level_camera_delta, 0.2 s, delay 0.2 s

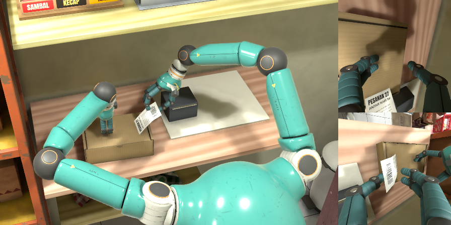R -29 1155 1339, -50 85 -17, -82 -53 -22, 33, tips 0 -29 145, 12 21 146, -12 21 146. L -206 1207 1326, -10 89 45, -21 -46 86, 64, tips 0 38 146, 12 -42 148, -12 -45 148. Base. Camera 2194, 2 66 75, 100 -2 0

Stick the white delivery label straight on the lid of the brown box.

R502499501500500499495t500506500i500500500m500500501 L527511506500500500494t500500500i500505499m500508499 B500500500
